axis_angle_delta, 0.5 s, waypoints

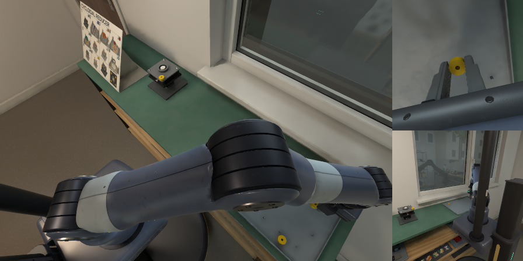R 508 -401 57, 0 0 -100, -2 -100 0, 23. Base. Camera 207 -235 691, 32 40 -86, 70 -71 -7

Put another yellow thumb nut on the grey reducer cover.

position: 1.9 14.8 3.1; rotation: 0.00 0.01 1.00 30.3; gripper: 0.0
base: 0.0 0.0 0.0
